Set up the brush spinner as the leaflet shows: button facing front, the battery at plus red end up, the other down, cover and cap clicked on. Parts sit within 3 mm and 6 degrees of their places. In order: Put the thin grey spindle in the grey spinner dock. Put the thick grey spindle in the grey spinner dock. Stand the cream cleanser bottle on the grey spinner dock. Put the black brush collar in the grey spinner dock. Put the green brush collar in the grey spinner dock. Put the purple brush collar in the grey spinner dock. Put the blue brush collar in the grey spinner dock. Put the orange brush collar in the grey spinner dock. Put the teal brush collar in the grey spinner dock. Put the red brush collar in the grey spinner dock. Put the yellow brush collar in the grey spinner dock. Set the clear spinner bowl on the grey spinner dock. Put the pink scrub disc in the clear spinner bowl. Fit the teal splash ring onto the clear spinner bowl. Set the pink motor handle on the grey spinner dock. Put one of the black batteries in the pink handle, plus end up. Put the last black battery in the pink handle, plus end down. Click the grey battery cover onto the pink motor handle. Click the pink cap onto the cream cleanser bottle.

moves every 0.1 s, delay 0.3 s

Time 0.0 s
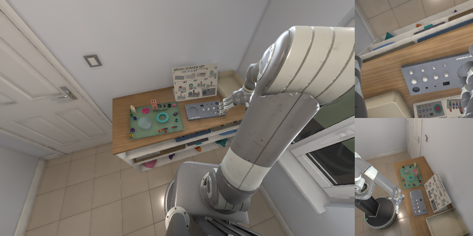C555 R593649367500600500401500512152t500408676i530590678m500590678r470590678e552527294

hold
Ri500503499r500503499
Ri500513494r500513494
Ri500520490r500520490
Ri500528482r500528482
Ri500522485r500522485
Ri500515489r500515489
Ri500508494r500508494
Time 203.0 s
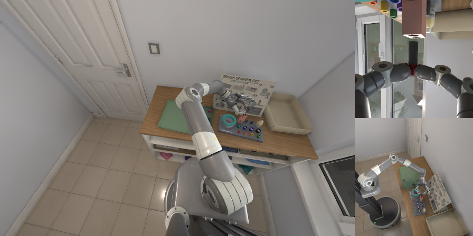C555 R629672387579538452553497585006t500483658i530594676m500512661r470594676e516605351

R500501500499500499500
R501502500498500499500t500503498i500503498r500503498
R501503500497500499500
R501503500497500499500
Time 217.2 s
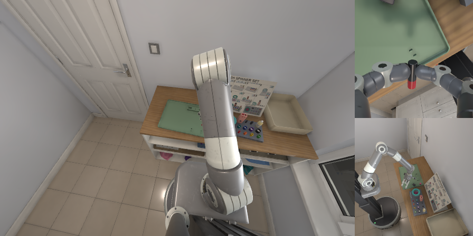C555 R560688371499598480576488436006t500483658i530608671m500512660r470594676e527549326

R530487504509473496500
R530487504511473496500
R531487503512475497500
R531488503513478499500
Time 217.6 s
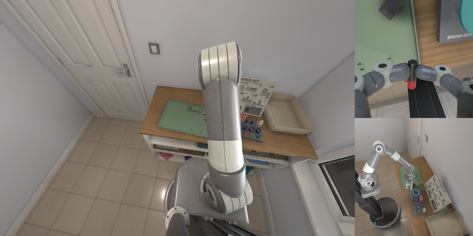C555 R572683373510599491594488468006t500483658i530608671m500512660r470594676e533542319

R527490503512482500500e530486481
R523493502511486501500e525491485
R519494502510489501500e527493486
R518494502509490502500e530494486
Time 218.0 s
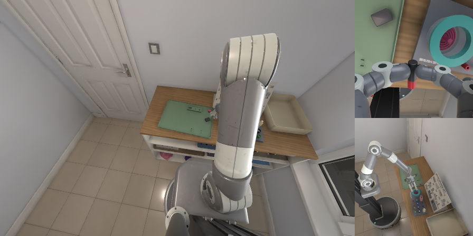C555 R585678376512598514599488503006t500483658i530608671m500512660r470594676e546534310

R518494502509490502500e532496486
R517496501508491503500e532498485
R516495501508493503500e532499485
R515495502509493503500e530500486
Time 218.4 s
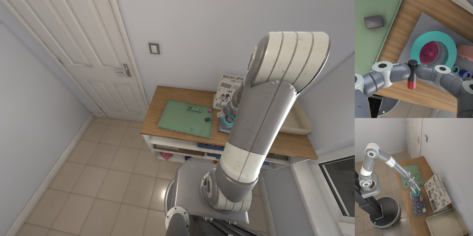C555 R594675377506595529597488519006t500483658i530608671m500512660r470594676e558532304

R516496502509493503500e528502489
R516497502509493504500e527504491
R519496503511492506500e530506491
R523495503513492507500
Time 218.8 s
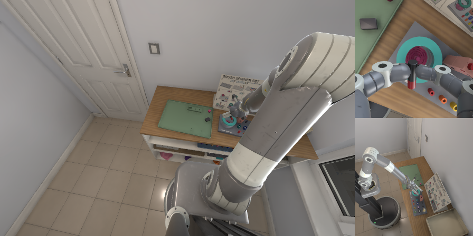C555 R601673378499591541595488530006t500483658i530608671m500512660r470594676e571532299

R525495503514492507500
R528495504517492509500
R533496505520491513500
R538497505523492515500
